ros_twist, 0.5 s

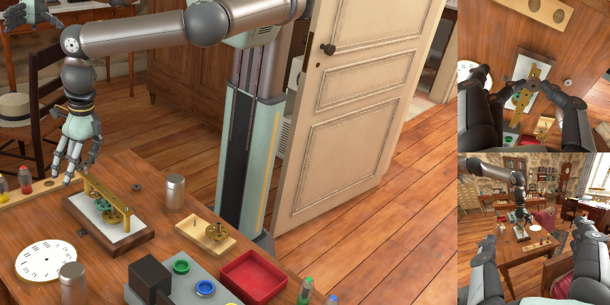R 536 -347 358, 41 91 -7, 91 -40 8, 126, tips 0 -75 145, 23 74 147, 0 74 147, -23 74 147. L 630 85 137, 0 -1 -100, -96 -27 0, 21, tips 0 20 144, 23 -78 145, 0 -19 146, -23 -87 141. Base. Camera 1090 978 791, -64 -57 -52, -71 70 10

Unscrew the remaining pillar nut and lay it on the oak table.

right_twist: {linear: {x: 0.000, y: -0.001, z: 0.000}, angular: {x: 0.00, y: 0.00, z: 0.00}}
right_gripper: {position: 0.126}
right_thumb: {thumb_x: 0.000, thumb_y: 0.000, thumb_z: 0.000}
right_index: {index_x: 0.000, index_y: 0.000, index_z: 0.000}
right_middle: {middle_x: 0.000, middle_y: 0.000, middle_z: 0.000}
right_ring: {ring_x: 0.000, ring_y: 0.000, ring_z: 0.000}
left_twist: {linear: {x: -0.009, y: -0.006, z: 0.011}, angular: {x: 0.00, y: 0.00, z: -0.12}}
left_gripper: {position: 0.006}
left_thumb: {thumb_x: 0.000, thumb_y: 0.000, thumb_z: 0.000}
left_index: {index_x: 0.000, index_y: 0.000, index_z: 0.000}
left_middle: {middle_x: 0.000, middle_y: 0.000, middle_z: 0.000}
left_ring: {ring_x: 0.000, ring_y: 0.000, ring_z: 0.000}
cmd_vel: {linear: {x: 0.000, y: 0.000}, angular: {z: 0.000}}
